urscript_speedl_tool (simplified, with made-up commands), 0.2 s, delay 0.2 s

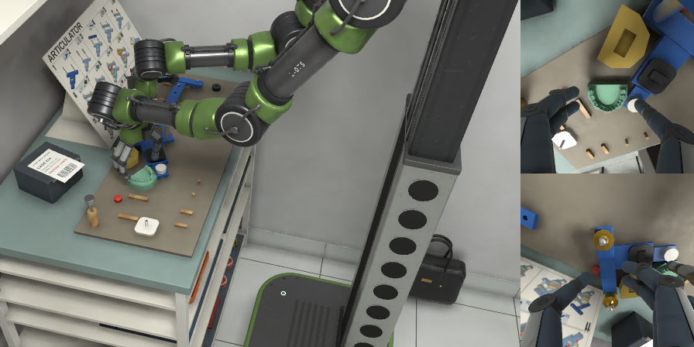R -226 982 1249, -1 100 0, 36 0 -93, 42, tips 0 -30 146, 12 29 147, -12 29 147. L -228 1016 1101, 0 100 0, 69 0 72, 78, tips 0 48 146, 12 -47 147, -12 -47 147. Base. Camera 1947, 5 68 73, 100 -8 0

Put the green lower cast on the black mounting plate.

right: speedl(in_tool([-0.003, -0.001, 0.007, 0.00, 0.00, 0.00]), a=5)
right: rq_move(169)
right: set_thumb([0.000, 0.000, 0.000])
right: set_index([0.000, 0.000, 0.000])
right: set_middle([0.000, 0.000, 0.000])
left: speedl(in_tool([0.000, 0.000, 0.000, 0.00, 0.00, 0.00]), a=5)
left: rq_move(96)
left: set_thumb([0.000, 0.000, 0.000])
left: set_index([0.000, 0.000, 0.000])
left: set_middle([0.000, 0.000, 0.000])
set_base([0.000, 0.000, 0.00])
